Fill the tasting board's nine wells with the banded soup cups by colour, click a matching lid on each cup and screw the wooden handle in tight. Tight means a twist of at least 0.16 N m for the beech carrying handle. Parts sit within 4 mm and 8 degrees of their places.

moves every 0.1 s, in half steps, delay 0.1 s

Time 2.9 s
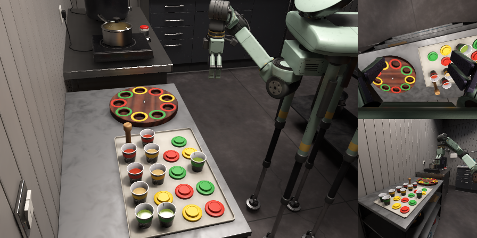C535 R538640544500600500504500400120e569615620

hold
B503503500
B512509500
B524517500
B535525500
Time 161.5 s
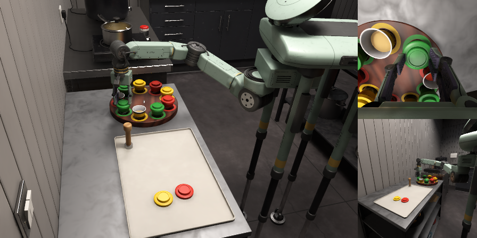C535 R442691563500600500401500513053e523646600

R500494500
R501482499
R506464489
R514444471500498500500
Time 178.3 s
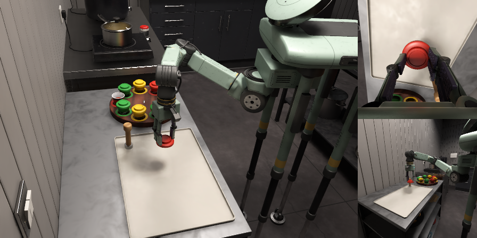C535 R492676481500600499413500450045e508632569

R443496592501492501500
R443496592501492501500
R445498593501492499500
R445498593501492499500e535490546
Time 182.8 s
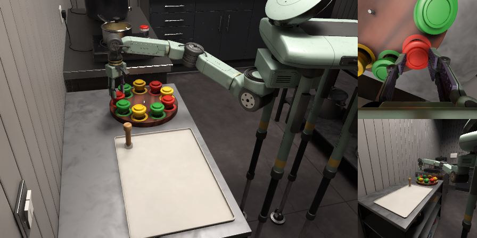C535 R433691582499600500432500426045e521646597

hold
hold
hold
R500500500
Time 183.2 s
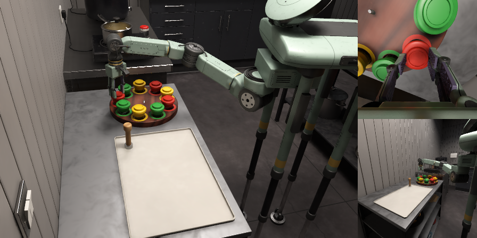C535 R433691582499600500432500426045e521646597

hold
hold
hold
R500500500500500500512
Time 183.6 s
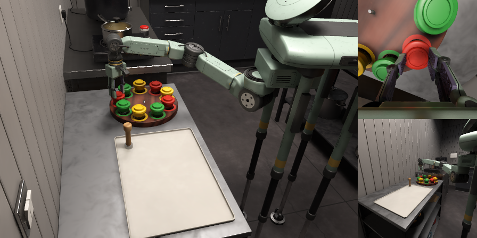C535 R433691582499600500432500426045e521646597

hold
hold
hold
R500498500
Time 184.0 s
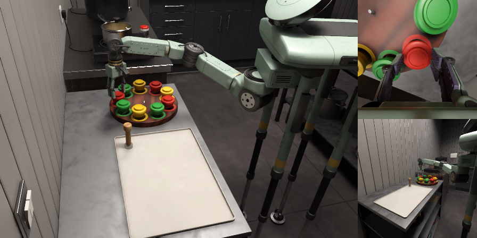C535 R433691582499600500432500426057e521646597

R501490499
R506480489
R512470464500496500500
R517466440500494500491
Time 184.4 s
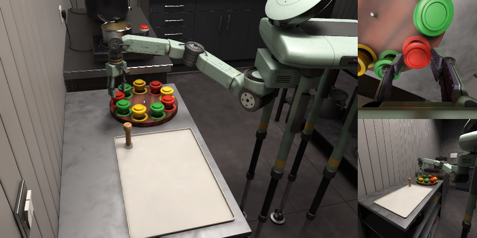C535 R434688580499600500433499426057e521645597

R524470417500490500500
R530476406499488499500
R530480400499488499500
R529482399500488500500
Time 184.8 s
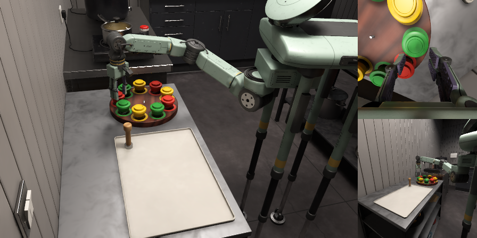C535 R439682561499600500439499421048e521641596

R530486398501486499500
R531486399499486499500
R530486400499488499500
R530486400499488499500
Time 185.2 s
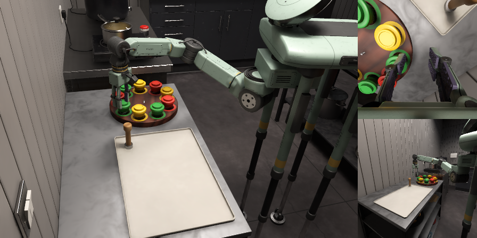C535 R446678539499600500447500415048e518639591

R532488396499486499500
R530490400500486500500
R527492406500486500500
R522498421500488500500
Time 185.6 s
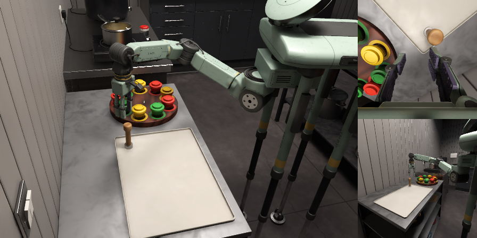C535 R452676517500600501456500410048e513636582

R516504444499490499500
R509508472497494500500
R503508489
hold
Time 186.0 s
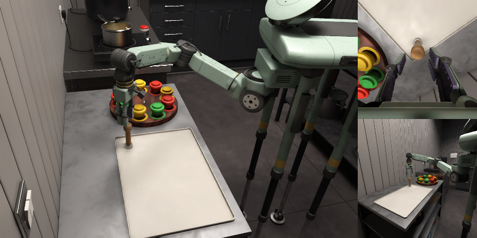C535 R455677507500600500461500408048e510636576

R500500500500500500500
hold
R500502500
R500512500
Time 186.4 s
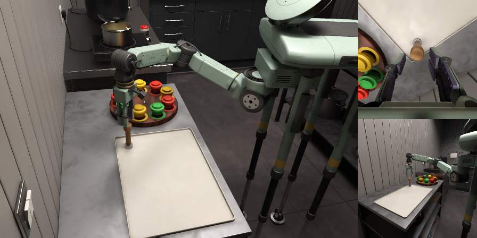C535 R455677507500600500461500408048e510636576

R500522500
R500534500
R500544500
R500538500
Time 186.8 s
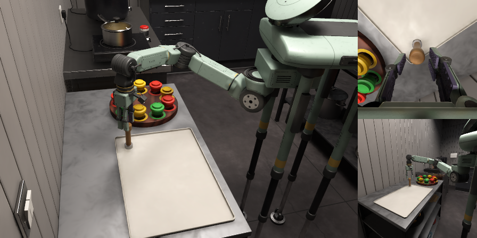C535 R455683507500600500461500408048e509638577

R500526500500498500500
R501512501
hold
hold
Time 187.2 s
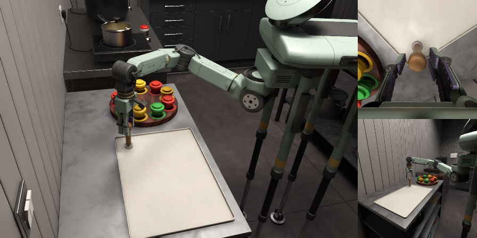C535 R455688507500600500462500407048e509641578

R500500500500500500472
hold
hold
hold
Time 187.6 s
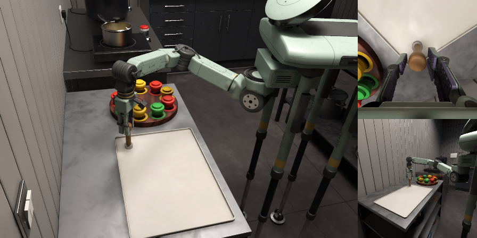C535 R455688507500600500462500407039e509641578

hold
hold
R500496500
R499484501
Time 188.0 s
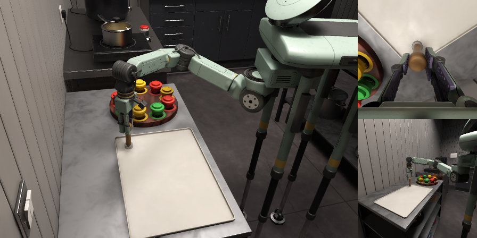C535 R455688507500600500462500407032e509641578

R498468504
R502444514500498500500
R505424531500496500500
R507422557500492500500
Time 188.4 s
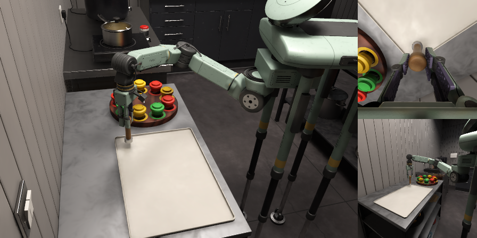C535 R455678509500600500463500407032e510638578

R509432577500490500500
R509452591500488500500
R510468601501488499500
R511480608501488499500
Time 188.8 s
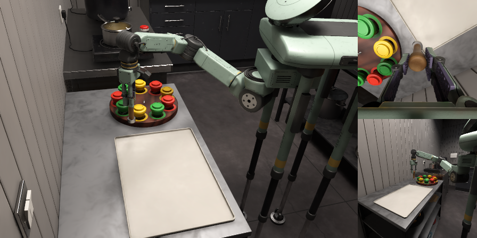C535 R457665526499600499471499404032e517633586

R512488609501488499500e549500558
R512492606501490499500e558484553
R511492608500490500500e559484549
R512496609500488500500
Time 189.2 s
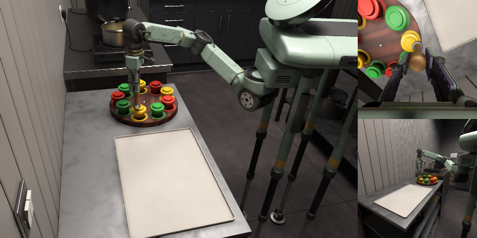C535 R460662550500600500479500402032e528632599

R509502609501488499500
R511514605501490499500
R511526599501490501500
R509544580501488501500e543506531
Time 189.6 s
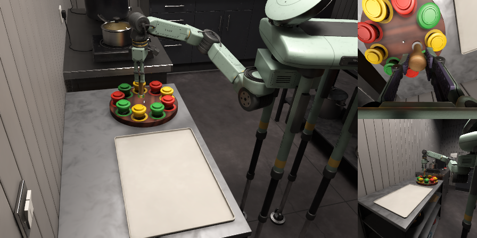C535 R463664574500600500487500401032e538634608

R505554558501488499500e538500522
R503548533501492499500
R500532511500494500500
R500516503
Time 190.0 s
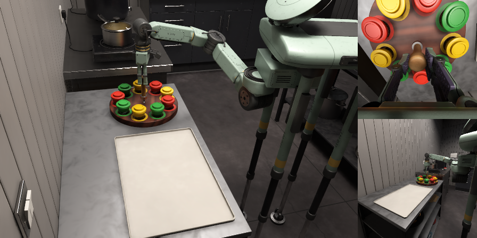C535 R464675585500600500495500400032e546636614

hold
hold
hold
R501500499
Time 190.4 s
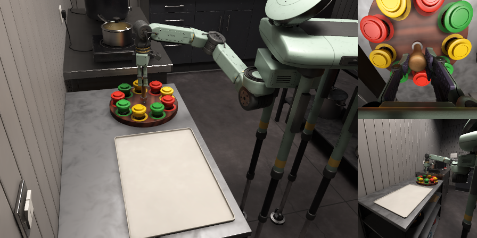C535 R464676585500600500496500400032e546637614

R501502499
R500506500
R500508500
R500510500
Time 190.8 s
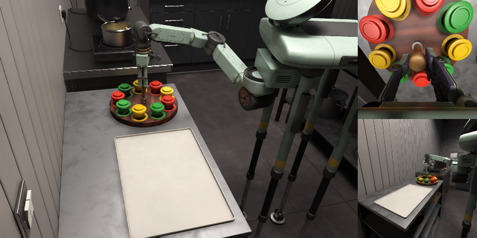C535 R464677585500600500496500400032e546638615

R500510500
R500510500
R500510500
R500512500
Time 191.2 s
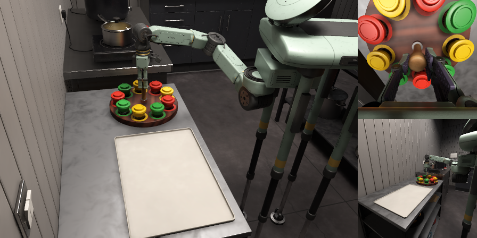C535 R464679585500600500496500400032e546639615

R500512500
R500500500
hold
hold
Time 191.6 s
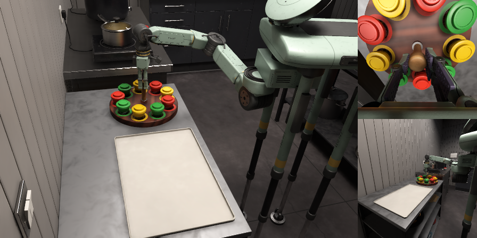C535 R464680585500600500496500400032e546639615

hold
hold
hold
R499500499500548500500
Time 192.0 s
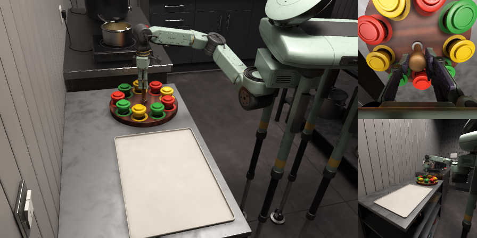C535 R464680585500600500496500400032e546639615

R499500499500594500500
R499500499500608500500
R499500499500610500500
R500500500500612500500
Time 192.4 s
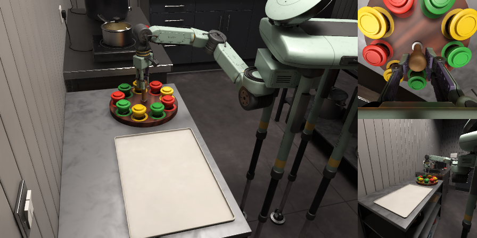C535 R464680585500600500436500423032e547637615

R500500500500610500500
R500500500500610500500
R500500500500610500500
R500500500500610500500e503492497
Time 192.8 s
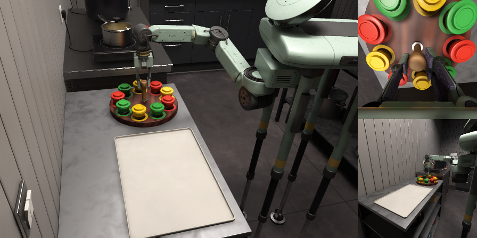C535 R464680585500600500400500497032e549631613

R500500500500610500500
R500500500500610500500e500500500
R500500500501612499500e499504501
R500500500501612499500
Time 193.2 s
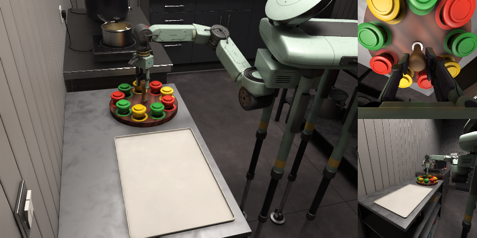C535 R464680585500600500431500572032e549630613

R500500500500610500500e500500500
R500500500500612500500
R500500500500610500500e499504501
R501500499500610500500e498508504
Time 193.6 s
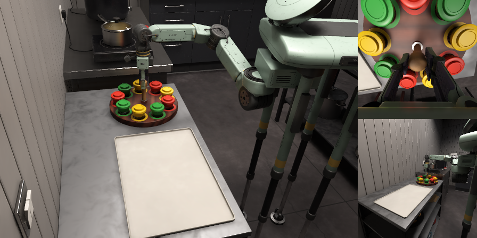C535 R464680585500600500507500600032e549629613

R500500500500610500500
R501500499500610500500e500500500
R501500499500612500500
R501500499500612500500e499506501
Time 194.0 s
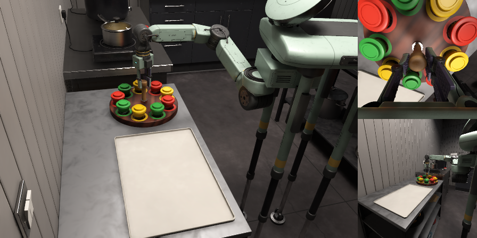C535 R464680585500600500578500562032e549629613

R501500499500604500510e498512504
R499500499497564500500
R500500500499524501500
R500500500500504500500
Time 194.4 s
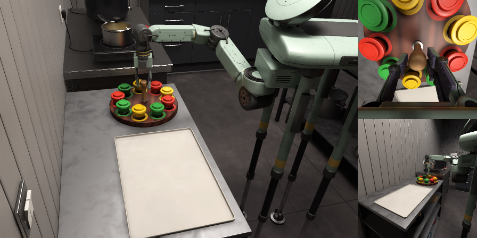C535 R464680585500600500600500506042e549630613

R500500500500492500500
R500500500500456500500
R500500500500418500500
R500500500500402500500
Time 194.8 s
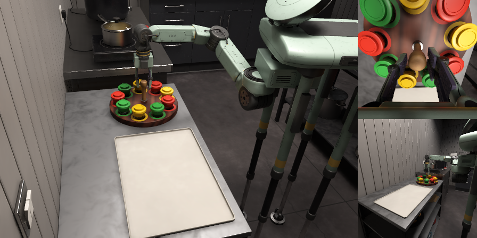C535 R464680585500600500596500528042e549631613

R500500500500396500500
R500502500500394500500
R500500500501396501500
R500500500500396500500
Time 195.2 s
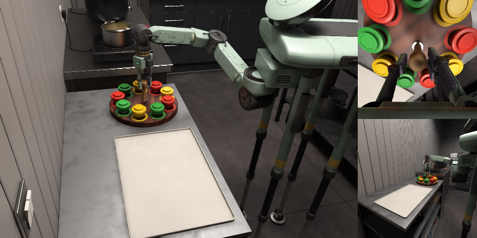C535 R464680585500600500548500588042e548636615

R500500500500398500500
R500502500500398500500e500500500
R500500500501396501500
R500498500501396501500
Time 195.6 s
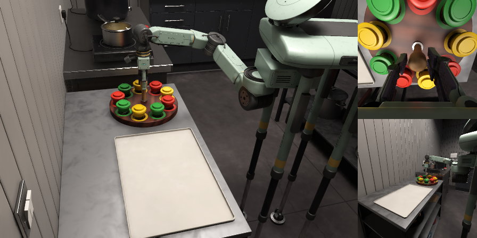C535 R464680585500600500473500596042e547639615

R500500500500396500500e497504500
R500502500501394499500e502486496
R500500500500396500500
R500500500500398500500
